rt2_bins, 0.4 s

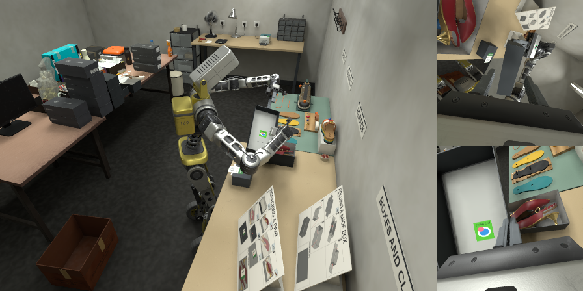R 457 -152 256, 11 79 -60, 91 -32 -26, 3. L 493 44 356, -41 -81 -41, 8 -48 87, 63. Base. Camera -133 -1363 1141, 16 79 -59, 98 -21 -1

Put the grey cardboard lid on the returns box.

0 128 128 128 128 128 128 247 115 100 114 129 126 126 109 128 128 128
